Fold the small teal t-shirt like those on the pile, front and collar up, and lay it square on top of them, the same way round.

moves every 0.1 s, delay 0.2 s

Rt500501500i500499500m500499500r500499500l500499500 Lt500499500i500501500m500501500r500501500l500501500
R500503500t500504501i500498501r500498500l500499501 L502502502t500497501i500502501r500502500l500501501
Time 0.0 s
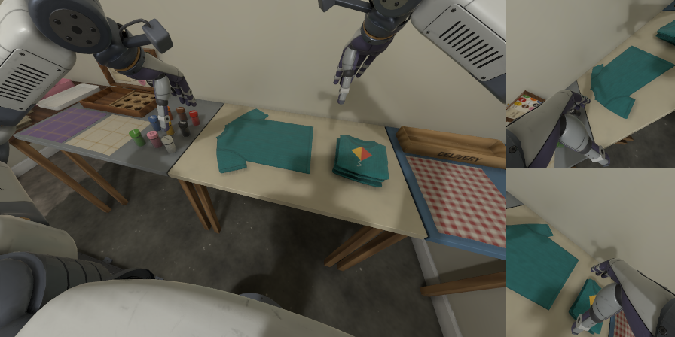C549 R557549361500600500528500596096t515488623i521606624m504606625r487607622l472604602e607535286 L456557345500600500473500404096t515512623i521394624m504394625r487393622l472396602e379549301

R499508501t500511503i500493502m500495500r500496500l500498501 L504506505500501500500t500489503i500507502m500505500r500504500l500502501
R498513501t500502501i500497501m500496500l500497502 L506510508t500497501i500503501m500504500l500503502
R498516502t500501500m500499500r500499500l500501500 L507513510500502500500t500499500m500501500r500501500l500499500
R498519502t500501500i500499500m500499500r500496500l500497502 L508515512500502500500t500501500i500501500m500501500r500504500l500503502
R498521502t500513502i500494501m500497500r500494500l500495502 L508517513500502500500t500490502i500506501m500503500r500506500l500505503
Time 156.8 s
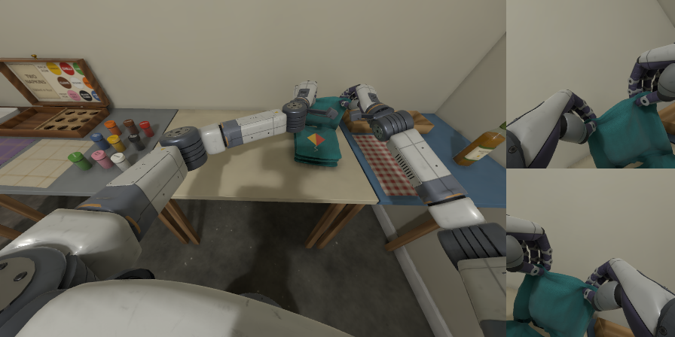C549 R587580404480561577511423563000t520545622i521561626m503558625r488553622l472555609e612591274 L559580409544561566489577437000t515456622i519440626m504442625r488448621l472446609e457576333

R498506491 L498506492
R499505493 L499505493
R499505494 L499505494
R499503496 L499504496
L499502498
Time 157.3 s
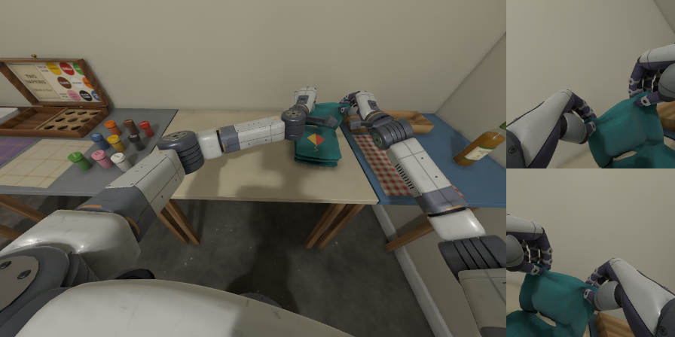C549 R586583399480561577511423563000t520545622i521561626m503558625r488553622l472555609e613596270 L558583404544561566489577437000t515456622i519440626m504442625r488448621l472446609e454579333

hold
hold
hold
hold
hold
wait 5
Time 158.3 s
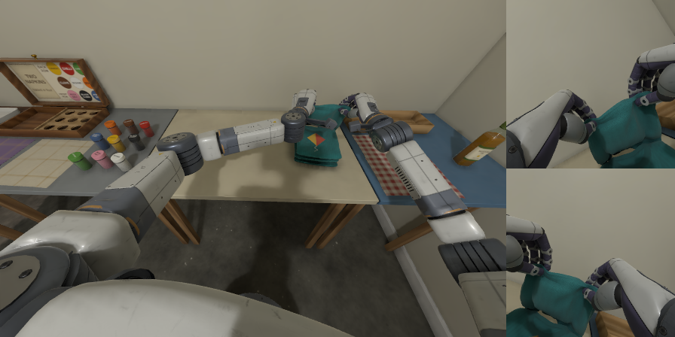C549 R586584398480561577511423563000t520545622i521561626m503558625r488553622l472555609e613596269 L558584403544561566489576437000t515456622i519440626m504442625r488448621l472446609e454580333

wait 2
R500502498 L500501498
R499503496 L499503496
R499505494 L499505494
R499505493 L499505493
R499507492 L499506492
R498507491 L498507492
R498508490 L498508491
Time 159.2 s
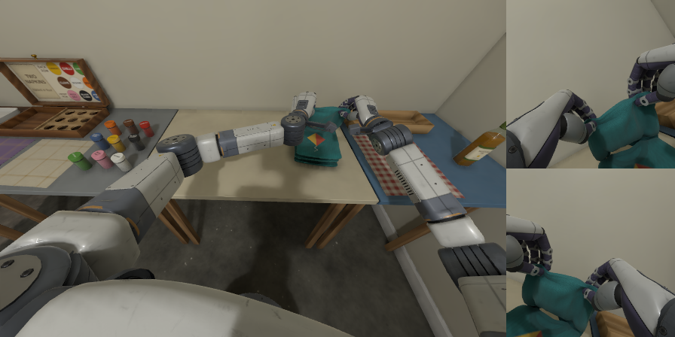C549 R586586396480561577511423563000t520545622i521561626m503558625r488553622l472555609e613598267 L558586401544561566489577437000t515456622i519440626m504442625r488448621l472446609e453581332

R498508490 L498509490
R498509490 L498510489e495504499
R498510489 L498511489
R498511488 L498510489
R498511488 L498511488
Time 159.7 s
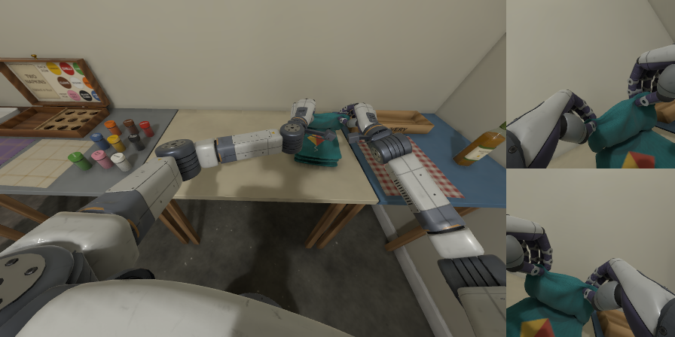C549 R585590392480561577511423563000t520545622i521561626m503558625r488553622l472555609e613603263 L557590396544561566489576437000t515456622i519440626m504442625r488448621l472446609e451584331

R498512488 L498512488
R498512488 L498512488
R498513489 L498512489
R498513489499500500500 L498513489
R498513489 L498513489499500500500
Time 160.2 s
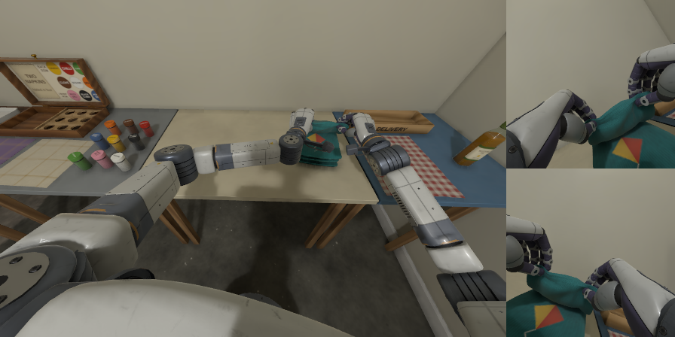C549 R584596386480561577511423563000t520545622i521561626m503558625r488553622l472555609e612608257 L556596390544561566489577437000t515456622i519440626m504442625r488448621l472446609e449588330

R498512490 L498513489
R498512490 L498512490499500500500e497504498
R498512490499500500500 L498512490
R498511491 L499510491
R498510492499500500500 L499511491499500501500
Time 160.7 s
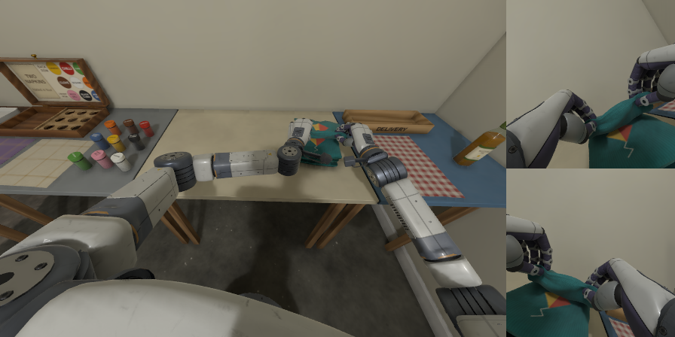C549 R583602380480561576511424564000t520545622i521561626m503558625r488553622l472555609e611612251 L555602385544562565489576436000t515456622i519440626m504442625r488448621l472446609e447592328

R498510492 L499510492
R499509492499500501500 L499509493499500500500
R499509493 L499508493499500500500
R499507494499500500500 L499507494
R499506496 L499507495
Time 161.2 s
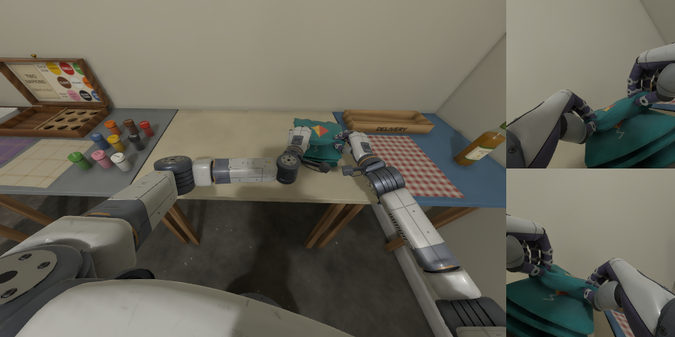C549 R582607376479562575512425565000t520545622i521561626m503558625r488553622l472555609e611616246 L554607381544563564488575435000t515456622i519440626m504442625r488448621l472446609e447595327

R499506496 L499506496
L499504498499500500500
hold
hold
hold
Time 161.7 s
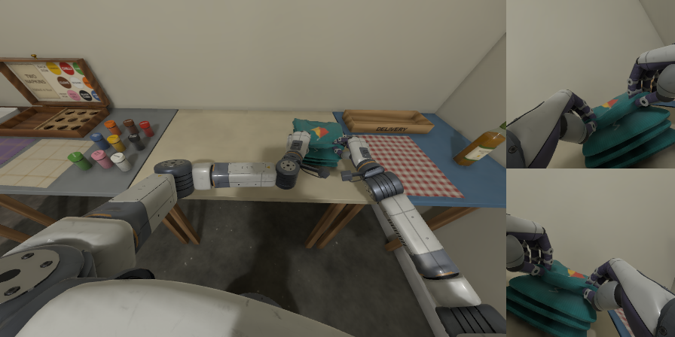C549 R581610374480563575512426566000t520545622i521561626m503558625r488553622l472555609e610617244 L554610378544564564488574434000t515456622i519440626m504442625r488448622l472446609e446597326

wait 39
R500501499 L500500498
R500501497 L500501497
R500502496 L499502496
R499503495 L499503495
R499503495 L499503495
R499503494 L499503494e499500500
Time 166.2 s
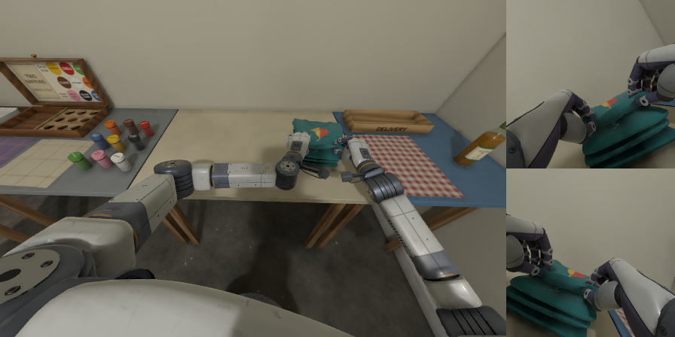C549 R581611373480563575512426566000t520545622i521561626m503558625r488553622l472555609e610617243 L553611378544564563488574434000t515456622i519440626m504442625r488448622l472446609e446597325

R500503495 L499503495e499500500
R499503495 L499503495e499501499
R499502496 L499503496e499502499
R499502496 L499503496e500501499
hold
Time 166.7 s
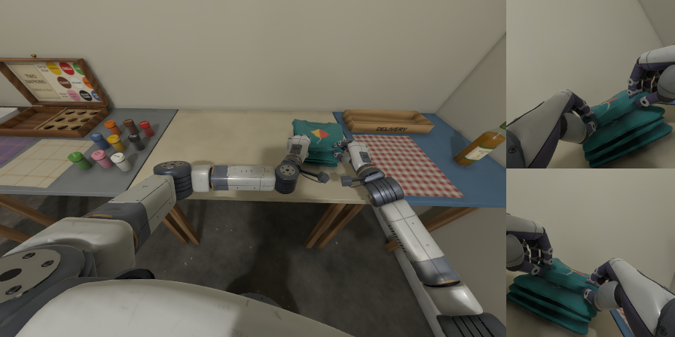C549 R581612370480563575512426566000t520545622i521561626m503558625r488553622l472555609e609619240 L553612375544564564488574434000t515456622i519440626m504442625r488447622l472446609e445598325

hold
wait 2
Rt498517492i499484494m501494497r500502500l500502500 Lt502483493i501515495m501507497r500498500l500498500
Rt496501499i499493498m501499499r500506500l500506500 Lt501499500i501506498m500501499r500494500l500494500
Rt495489502i500499499m501503500r500507499l500506500 Lt500510502i501499499m500498499r500492500l500494500
Rt495487502i500500499r500507500l500507500 Lt499512502i500498500m500497500r500493500l500493500
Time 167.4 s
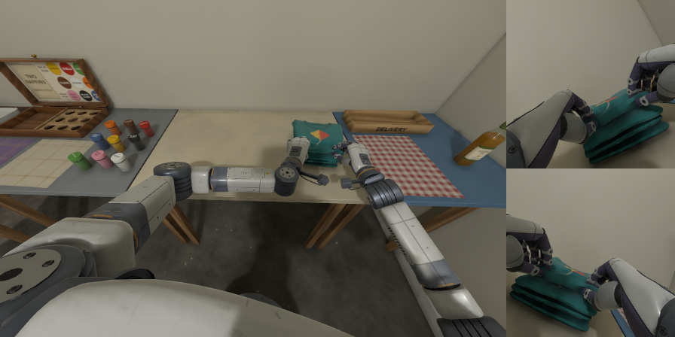C549 R581613369480563575512426566000t520545622i521561626m503558625r487553622l472555609e609619239 L553613374544564564488574434000t516456622i520440626m504441626r488447622l472445609e445598325

Rt496489502i500502500m500503500r500504500 Lt499511501i500496500m500497500
Rt498494501 Lt499505501
Rt500499500m500501500 Lt500501500i500499500m500499500
Rt500498500i500503500m500503500r500503500l500503500 Lt500502500i500497500m500498500r500497500l500497500
Rt500499500 L500499500m500498500
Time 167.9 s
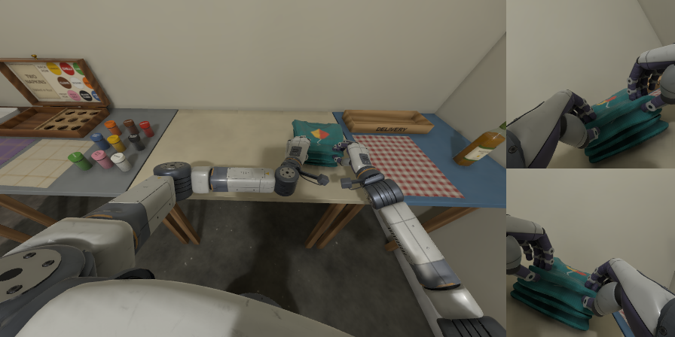C549 R581613369480563575512426566016t514530625i521562625m504562625r487562622l472564609e609619239 L553613374544564564488574434016t515469624i521438625m504438625r488438622l472436609e445598325

R500499500t500496500i500505500m500505500r500506500l500505500 Lt500505500i500495500m500495500r500495500l500494500
R500498500t500496500r500504500 L500498500
R500498500t500495500i500505500m500504500r500505500l500505500 L500498500t500506500i500495500m500494500r500494500l500494500
R500498500t500495500i500504500m500504500r500504500l500504500 L500498500r500496500
R500498500t500495500i500504500m500504500r500504500l500505500 L500498500t500506500i500495500m500495500r500495500l500495500
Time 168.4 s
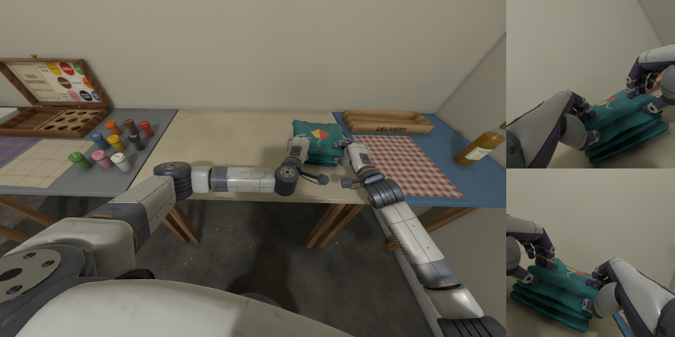C549 R581612369480563575512426566025t515527624i521567625m504567625r487568622l472569609e609619240 L553613374544564564488574434025t515473624i521433625m504433625r488433622l472430609e445598325

R500498500t500495500i500504500m500504500r500504500l500504500 L500498500i500496500r500496500
R500498499t500495500i500505500m500505500r500505500l500505500 L500498500t500506500i500494500m500495500r500495500l500495500
R500498498t500495500i500505500m500505500r500505500l500504500 L500498499m500496500r500496500
R500498497t500495500i500504500m500504500r500504500l500504500 L499498498t500506500i500495500m500495500r500495500l500495500
R499498497t500495500i500504500m500504500r500504500l501505500 L499497496i500496500m500496500r500496500l500496500
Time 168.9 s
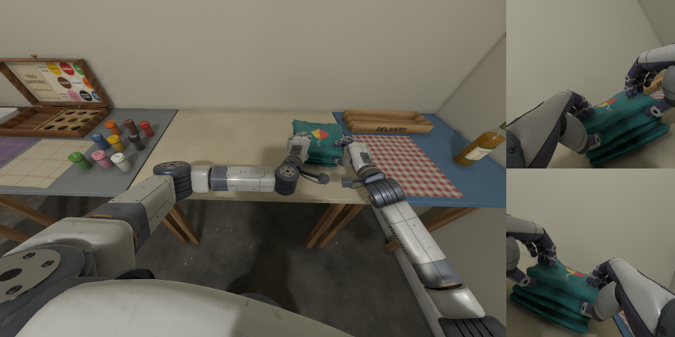C549 R581611369480563575512426566039t515520624i521574625m504574625r487575622l472577609e610619240 L553612374544564563488574434040t515480624i521425625m504426625r488425622l472423609e445598325

R499497496t501495500i500504500m500504500r500504500l501505500 L499497495t500505500i500495500m500495500r500495500l501495500
R499497494t501495500i500505500m500505500r500505500l500504500 L499497494t500504500r500496500
R499497494i500503500m500503500r500503500 L499497494l500498500
R499497496l500501500
hold
